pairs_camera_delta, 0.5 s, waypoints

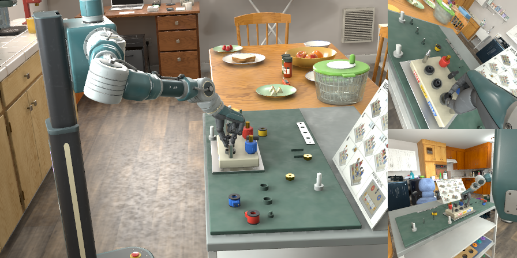R 113 37 1692, 7 92 38, 87 -25 43, 3, tips 16 33 125, 16 57 126, 7 45 63, -10 42 56, -22 42 51. Base. Camera 1548, -5 -93 -36

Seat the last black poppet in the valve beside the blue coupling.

position x=+2 y=+5 z=+0 rotation rx=+0.0 ry=+0.0 rz=-0.1 grip=-3 thumb thumb_x=+2 thumb_y=+12 thumb_z=-3 index index_x=+2 index_y=-11 index_z=-4 middle middle_x=+0 middle_y=+0 middle_z=+0 ring ring_x=+0 ring_y=+0 ring_z=+1 little little_x=+0 little_y=+0 little_z=+0 | base forward=+0 left=+0 turn_left=+0.0
